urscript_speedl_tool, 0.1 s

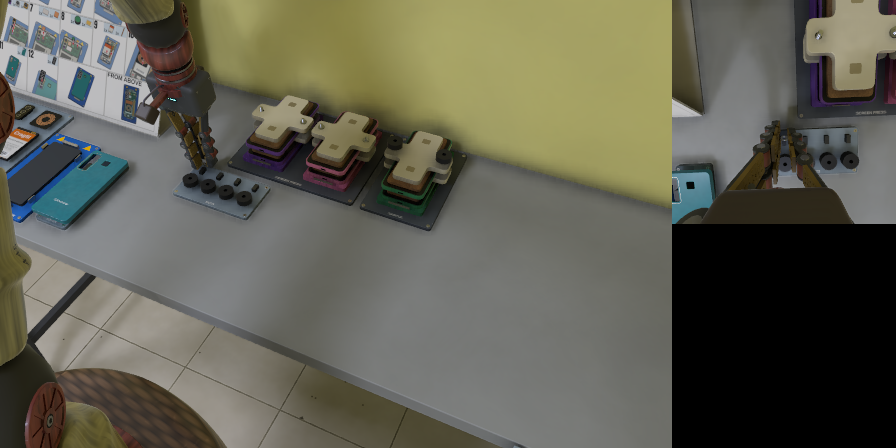R -246 709 828, 5 99 9, 90 -1 -43, 10. Base. Camera 744, -2 73 68, 100 2 0

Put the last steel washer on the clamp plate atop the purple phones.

speedl(in_tool([-0.022, 0.006, -0.007, -0.05, 0.39, 0.00]), a=5)
rq_move(238)
set_base([0.000, 0.000, 0.00])
